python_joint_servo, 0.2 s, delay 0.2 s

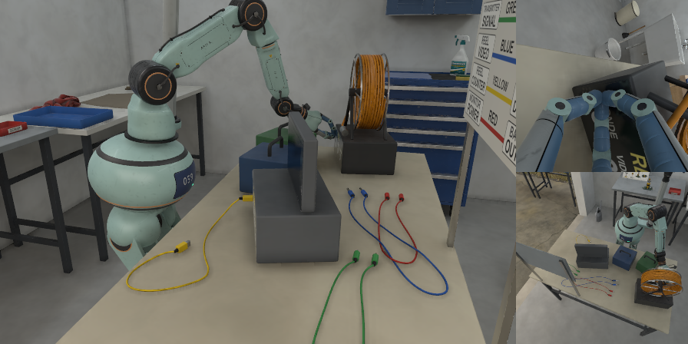R joints -46 48 107 18 -40 48, 481 470 79, 70 49 -52, 71 -56 43, 0, tips 0 -7 147, 6 3 147, -7 3 147. Torso joints 297. Base. Camera 629 -1129 493, -25 90 -34, 96 27 0
arm.servo_j([-0.802, 0.842, 1.871, 0.313, -0.698, 0.833])
arm.gripper.move(0.000)
arm.move_thumb(0.000, -0.007, 0.147)
arm.move_index(0.006, 0.003, 0.147)
arm.move_middle(-0.007, 0.003, 0.147)
torso.move(0.297)
base.move(0.000, 0.000, 0.000)

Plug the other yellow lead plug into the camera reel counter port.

arm.servo_j([-0.813, 0.863, 1.818, 0.382, -0.673, 0.787])
arm.move_thumb(0.000, -0.003, 0.145)
arm.move_index(0.001, 0.000, 0.144)
arm.move_middle(0.000, 0.000, 0.145)
